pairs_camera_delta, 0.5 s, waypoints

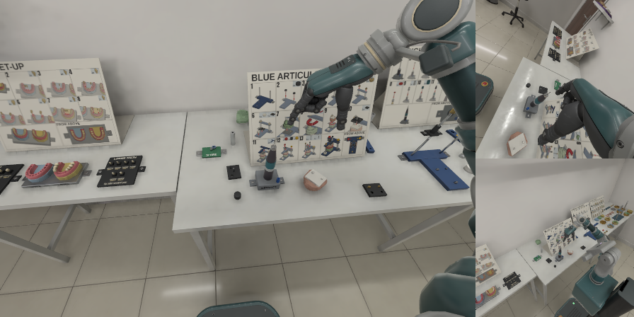R 171 -80 420, 0 66 75, -99 -13 11, 66, tips 15 -10 124, 15 98 126, 6 44 75, -10 40 66, -21 39 60. Base. Head -6 49. Camera 520, 0 -66 -75

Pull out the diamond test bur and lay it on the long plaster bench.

position x=-11 y=+3 z=+10 rotation rx=-19.8 ry=+4.6 rz=+14.9 grip=-31 thumb thumb_x=+0 thumb_y=+22 thumb_z=-12 index index_x=+1 index_y=-24 index_z=-18 middle middle_x=+0 middle_y=+0 middle_z=+0 ring ring_x=+0 ring_y=+0 ring_z=+0 little little_x=+0 little_y=+0 little_z=+0 | base forward=+0 left=+0 turn_left=+0.0
